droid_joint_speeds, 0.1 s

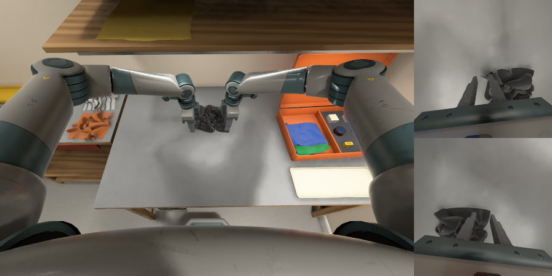R joints 77 22 -107 83 80 -64 -25, 637 -101 841, 1 4 -100, -100 1 -1, 42. L joints 77 21 -107 87 77 -65 -20, 616 70 850, 3 -5 -100, 100 -1 3, 33. Torso joints 828. Base. Head 0 58. Camera 127 0 1538, 52 0 -85, 0 -100 0

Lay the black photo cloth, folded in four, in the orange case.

[-0.06, -0.06, 0.05, -0.22, 0.17, -0.04, -0.21, 0.67, -0.03, -0.02, 0.01, -0.09, 0.04, -0.01, -0.06, 0.75, 0.000, 0.000, 0.000, 0.00, 0.00, 0.00]
